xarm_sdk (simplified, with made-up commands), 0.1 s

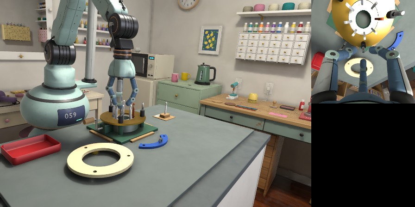R 499 -57 143, 0 0 -100, 98 18 0, 34, tips 0 -25 146, 22 13 146, -22 13 147. Base. Camera 1036 -553 334, -59 76 -25, 78 63 7
arm.set_servo_cartesian([498.6, -57.0, 142.6, 179.8, -0.2, 100.1])
arm.set_gripper_position(206)
arm.move_thumb(0.0, -25.5, 146.5)
arm.move_index(21.7, 12.8, 146.5)
arm.move_middle(-21.5, 12.7, 146.5)
base.move(0.0, 0.0, 0.0)

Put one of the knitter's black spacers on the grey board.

arm.set_servo_cartesian([499.3, -56.5, 117.3, 179.8, -0.2, 100.1])
arm.set_gripper_position(208)
arm.move_thumb(0.0, -25.6, 146.5)
arm.move_index(21.9, 13.1, 146.6)
arm.move_middle(-21.8, 13.0, 146.6)
base.move(-0.1, 0.0, 0.0)
